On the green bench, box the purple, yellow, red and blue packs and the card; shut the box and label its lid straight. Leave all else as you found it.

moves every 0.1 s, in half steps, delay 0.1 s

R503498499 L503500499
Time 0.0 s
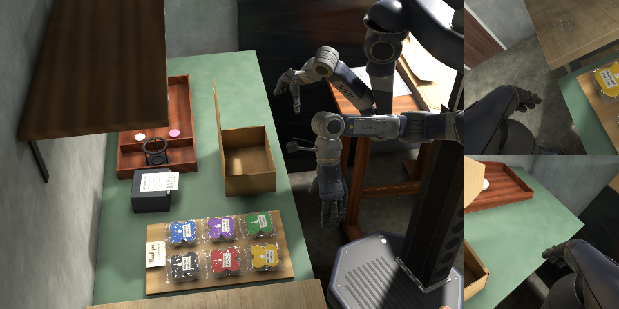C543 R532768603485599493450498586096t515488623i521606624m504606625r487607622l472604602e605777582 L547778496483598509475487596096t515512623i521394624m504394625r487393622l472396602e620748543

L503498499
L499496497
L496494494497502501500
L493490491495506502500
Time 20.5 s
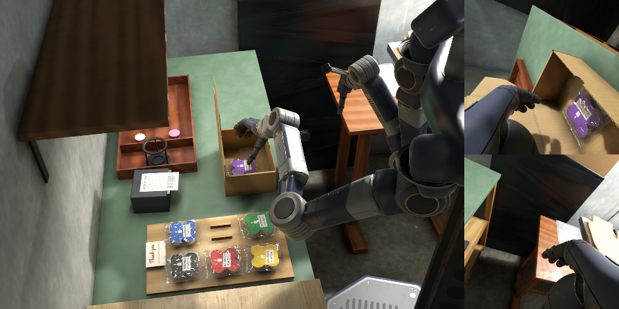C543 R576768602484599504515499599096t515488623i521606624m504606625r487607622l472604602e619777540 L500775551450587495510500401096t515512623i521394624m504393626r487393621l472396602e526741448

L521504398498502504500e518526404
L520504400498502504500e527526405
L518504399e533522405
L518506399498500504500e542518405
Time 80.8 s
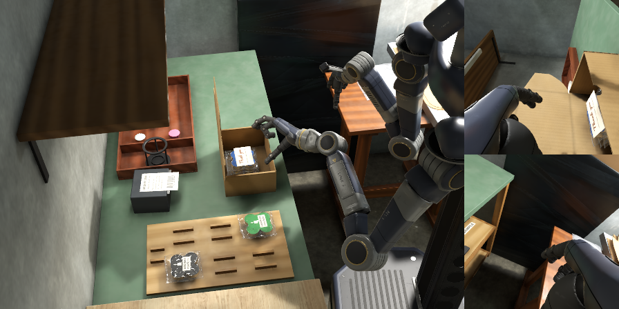C543 R575785631484599501498499600096t515488623i523605624m506606625r489548600l476557603e628793577 L511767552419558503523537410096t515513623i524394624m506394625r490460566l479461560e572776456

Rr501491470l502481458
Rl501499480
hold
Rr501500498l501500498
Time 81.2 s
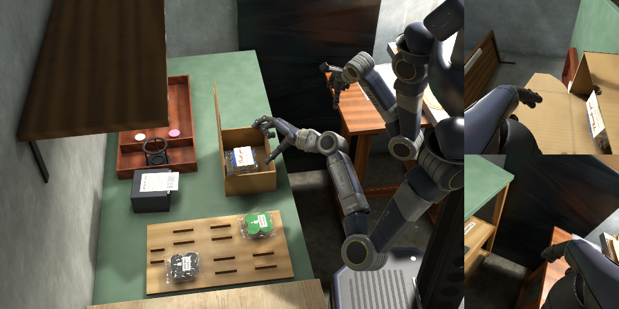C543 R575785631484599501498499600096t515488623i523606624m506606625r490539570l479538563e628793577 L511767552419558503523537410096t515513623i524394624m506394625r490460566l479461560e572776456

R496498498501498503500r501500498
R485492500502496505500r500500498l500500498
R471484503503492508500r500500498
R456478506505488513500
R444470505508482516500l500501499
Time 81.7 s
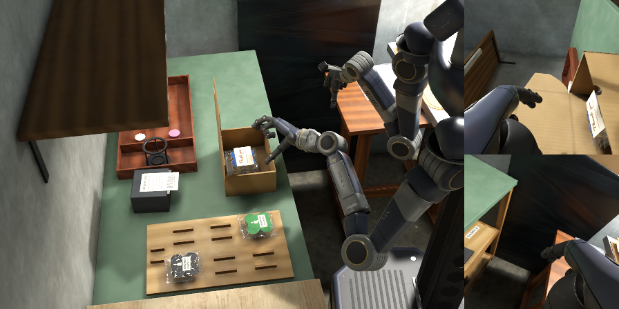C543 R571783631480598502495497600096t515488623i523606624m506606625r490539568l479538561e626793578 L511767552419558503523537410096t515513623i524394624m506394625r490460566l479461560e572776456

R432460502511478520500r500501499
R420450499512476524500e468498541
R411438495514472528500e466496551
R406428491516470528500e463492554
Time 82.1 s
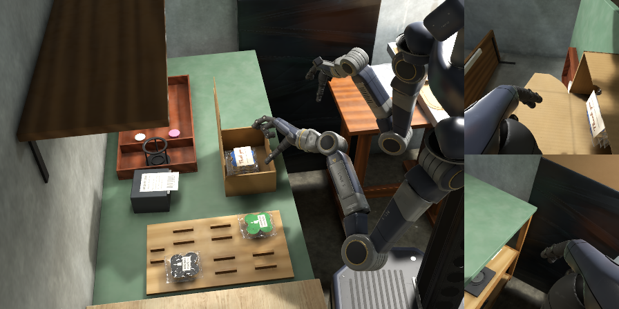C543 R555775632466594505481488597096t515488623i523606624m506606625r490540566l479539560e620793585 L511767552419558503523537410096t515513623i524394624m506394625r490460566l479461560e572776456

R402418481517466531500e458488554
R402410470519462532500e458484560
R406402461521458533500e457478567
R410398450521458533500e458470569
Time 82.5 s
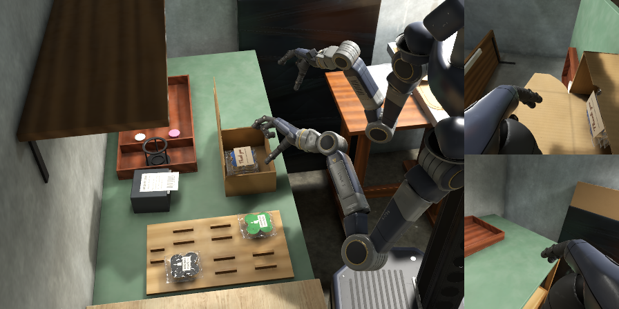C543 R533757628445583505461469587096t515488623i523606624m506606625r490540566l479539560e610791598 L511767552419558503523537410096t515513623i524394624m506394625r490460566l479461560e572776456

R416396437522456531500e459462572
R427400426521454528500e462454575
R437406417520454526500e464448576
R447416413520454524500e469442574
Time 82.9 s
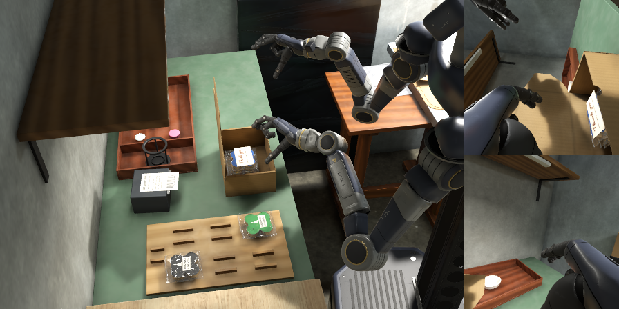C543 R514735614428569496445447564096t515488623i523606624m506606625r490540566l479539560e601782614 L511767552419558503523537410096t515513623i524394624m506394625r490460566l479461560e572776456

R458426409520454519500e474434574
R467440408520454515500e479426571
R477454410518456510500e485420567
R484468418516460504500e490416561
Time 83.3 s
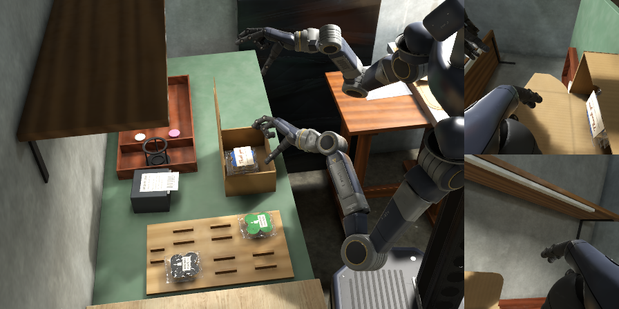C543 R503719595423561480436431534096t515488623i523606624m506606625r490540566l479539560e594767631 L511767552419558503523537410096t515513623i524394624m506394625r490460566l479461560e572776456

R487480427514464502500e496412557
R491490438512468498500e499408549
R495498448509474495500e504410543
R498502458508478492500e505410535
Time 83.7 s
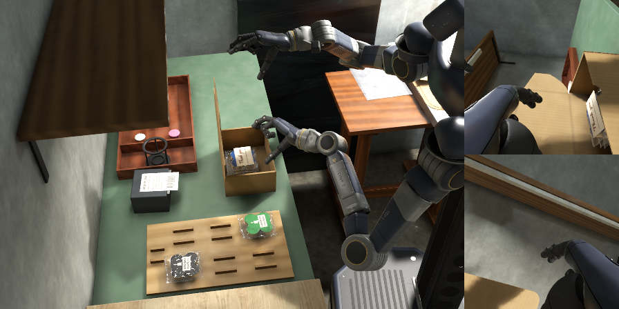C543 R500714578430564467431428508096t515488623i523606624m506606625r490540566l479539560e593748643 L511767552419558503523537410096t515513623i524394624m506394625r490460566l479461560e572776456

R498506469506480490500e509412530
R498508480504484491500e512416522
R496508488504490491500e514422519
R496508494502492490500e512426512
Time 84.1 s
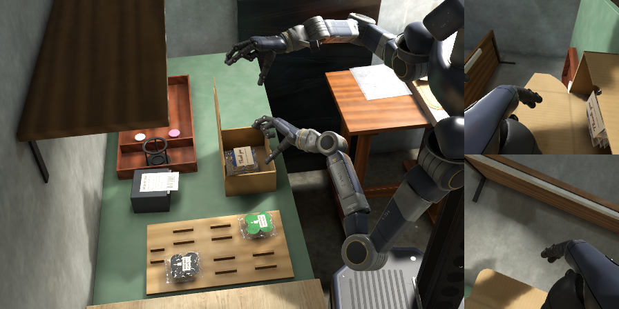C543 R499716571440570461426433494096t515488623i523606624m506606625r490540566l479539560e595729650 L511767552419558503523537410096t515513623i524394624m506394625r490460566l479461560e572776456

R496506500501494492500e513432505
R498504506500498494500e514444504
R498502506500500494500e509450499
R498502506500500494500e509456499
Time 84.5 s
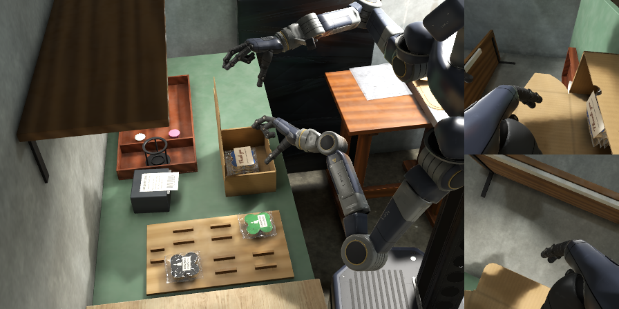C543 R498718571446574460422438490096t515488623i523606624m506606625r490540566l479539560e598714652 L511767552419558503523537410096t515513623i524394624m506394625r490460566l479461560e572776456

R498502506e509466499
R498498504499500497500e505476498
R501498503e504486500
Re501492498
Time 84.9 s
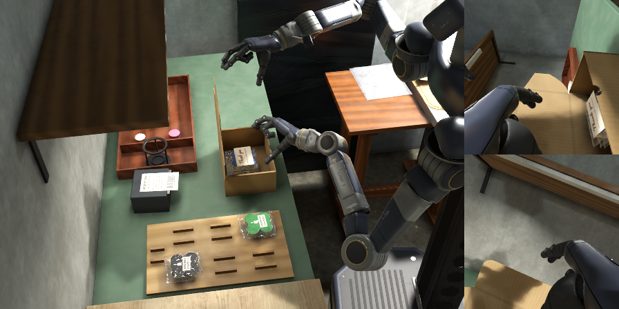C543 R497719573449576459420441491096t515488623i523606624m506606625r490540566l479539560e600706651 L511767552419558503523537410096t515513623i524394624m506394625r490460566l479461560e572776456

hold
hold
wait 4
R504498495
hold
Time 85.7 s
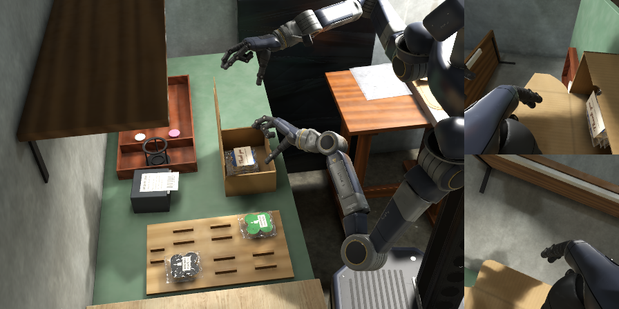C543 R497719573449576459420441491096t515488623i523606624m506606625r490540566l479539560e600705651 L511767552419558503523537410096t515513623i524394624m506394625r490460566l479461560e572776456

hold
hold
R493498497t500507501i500489501m500492500 L497492486506500502500
R478498495t500512501i500485501m500488500 L490484468511502505500
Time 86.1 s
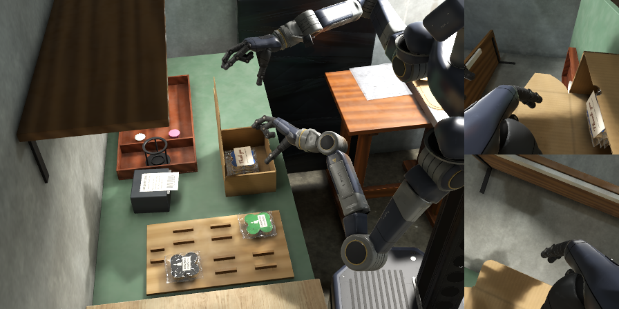C543 R497718573449576459420441491096t515490624i523602625m506604625r490540566l479539560e600705651 L510766551418558504523539411096t515513623i524394624m506394625r490460566l479461560e573777455

R460498492t500513501i500487500m500488500e457522489 L481472447520504508500
R444498490t500512500i501489500m500488500e444528483 L473462428528504510500
R437498489t500513500i500488500m500488500e443510476 L470456416532506511500
R440498493502502501500t500512500i500488500m500488500 L469454413534506512500
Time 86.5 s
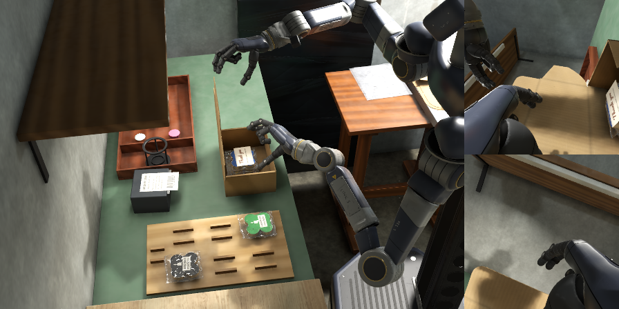C543 R485718571450576459419442490063t515507624i524583625m506587625r490540566l479539560e589708648 L505759537415550517517557419096t515513623i524394624m506394625r490460566l479461560e584778443

R455498494t500512500i500495500m500488500 L468456415534504512500
R472498495t500504500i500495500m500495500 L471460423532504511500
R488498497t500502500m500495500 L479468441524504510500
Rt500503500 L486480462515502506500
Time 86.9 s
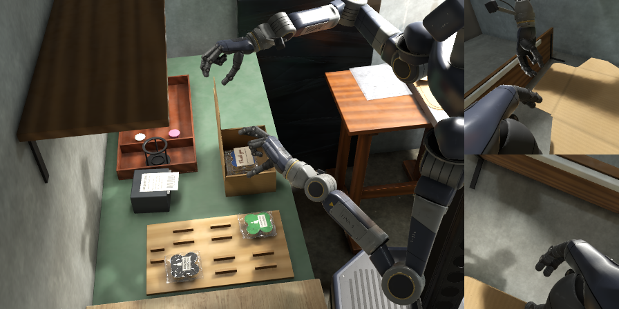C543 R478718570449576460420441491045t515516624i523575625m506577625r490540566l479539560e584708644 L498750522412537530509575434096t515513623i524394624m506394625r490460566l479461560e592774432

Rt500509499i500496499m500495499r500500499l500500499 L494490482507502503500
Rt500502500i500499500m501499500r499500500l500499500
Ri500501500
Rl500500501
Rt500499500m500501500 L503498499
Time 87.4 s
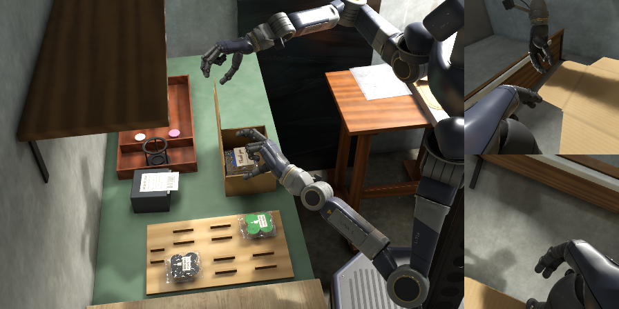C543 R478718570449576460420441491039t515520624i523574625m507574625r490540566l478539560e584708644 L497749519412535532507577436096t515513623i524394624m506394625r490460566l479461560e593773430

Rr501500500e490532498
Re481568494
Re479584489
Re477586482
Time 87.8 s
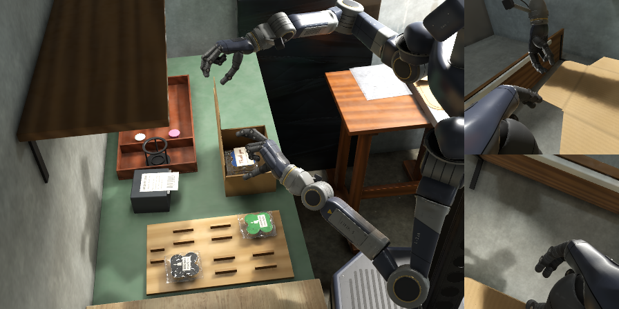C543 R478718570449576460420441491040t515519624i523575625m507575625r490540566l478539560e582716644 L497749519412535532507577436096t515513623i524394624m506394625r490460566l479461560e593773430

Re473582471
R503498499e473580465
Re474574459
Re475568455
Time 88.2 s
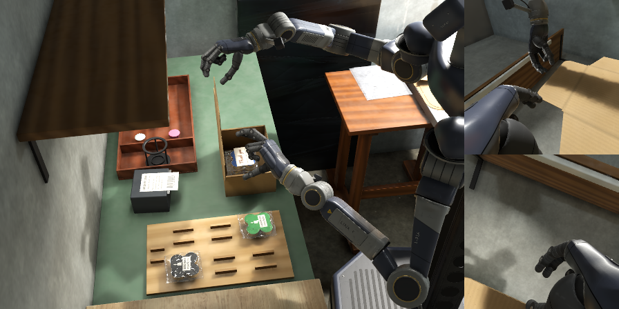C543 R478718571449576460420441491040t515519624i523575625m507575625r490540566l478539560e577734639 L497748519412535532507577436096t515513623i524394624m506394625r490460566l479461560e593773430

Re475564451
Re477558447
Re485536463
hold
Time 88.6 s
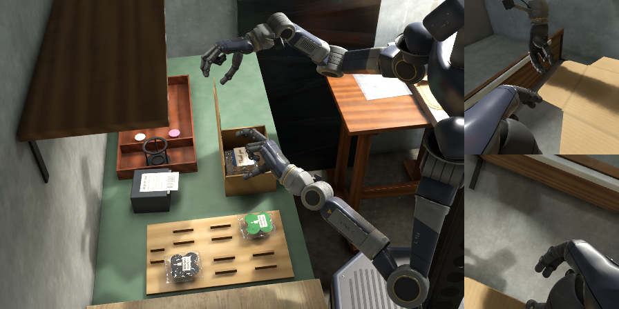C543 R478718570449576460420441491040t515519624i523575625m507575625r490540566l478539560e572748628 L497748519412535532507577436096t515513623i524394624m506394625r490460566l479461560e593773430

hold
hold
R503520499t500505500i500496500m500495500
R503542499
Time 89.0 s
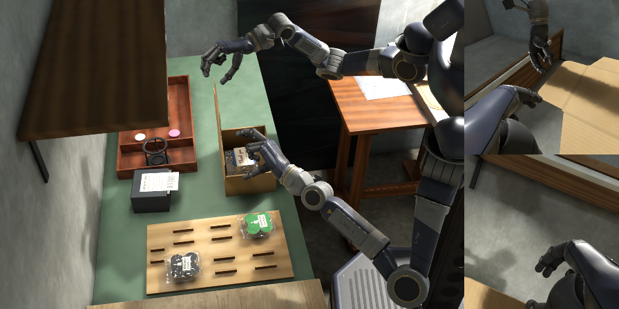C543 R478719571449576460420441491040t515519624i523574625m507574625r490540566l478539560e571749627 L497748519412535532507577436096t515513623i524394624m506394625r490460566l479461560e593773430

R504548500t500505500i500496500m500495500
R504540502t500504500i500496500m500495500
R502526501t500504500i500496500m500495500
R503512499t500504500i500496500m500495500
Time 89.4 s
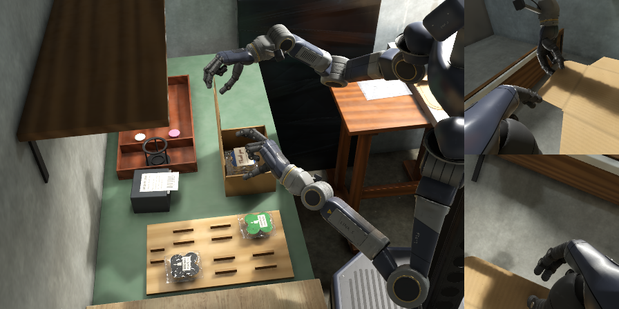C543 R478728571449576460420441491027t515526624i523569625m507567625r490540566l478539560e575756625 L497749519412535532507577436096t515513623i524394624m506394625r490460566l479461560e593773430

R503504499t500504500i500496500m500495500
R502502501t500504500i500496500m500495500
Rt500504500i500496500m500495500
R503500499t500504500i500496500m500495500
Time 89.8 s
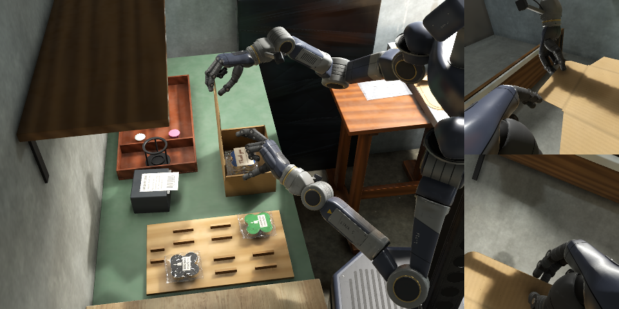C543 R478730571449576460420441491015t515531624i523563625m507560625r490540566l478539560e576757625 L497748519412535532507577436096t515513623i524394624m506394625r490460566l479461560e593773430

Rt500504500i500496500m500495500
R504500500t500505500i500495500m500495500
R513500501501498507500t500505500i500495500m500494500
R523502503503496514500t500505500i500495500
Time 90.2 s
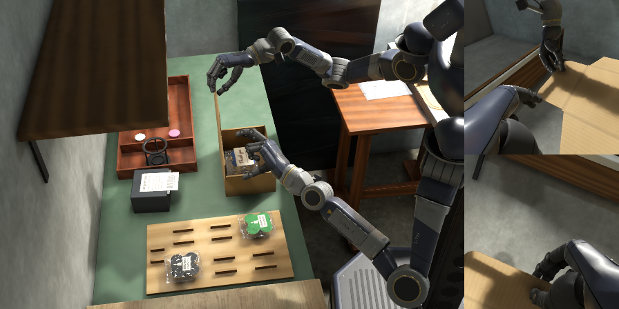C543 R478730571448576460420441491005t515536624i524558625m507554626r490540566l478539560e576758625 L497749519412535532507577436096t515513623i524394624m506394625r490460566l479461560e593773430

R532506502502494520500t500501500i500499500m500499500
R538510503503492525500t500505498i499497499m499498498r500500499l501500499
R540518503506490528500t500510496i499494498m499495497r500500497l501500497
R540524503507490531500t501513495i498492497m499493496
